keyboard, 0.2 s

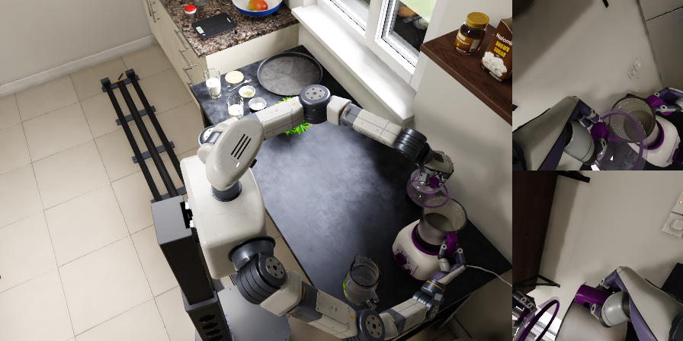R 562 1292 645, -5 -39 92, 100 -6 3, 0, tips 15 40 122, 21 54 124, 5 45 120, -11 47 118, -29 49 108. L 504 1137 775, 7 100 3, -100 7 -3, 12, tips 16 -26 123, 24 -58 128, 3 -49 124, -12 -47 122, -28 -49 109. Base. Camera 2359, -4 80 59, 100 5 0

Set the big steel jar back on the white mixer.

R> little 2 0 0 L> d25 f3 s21 q1 x12
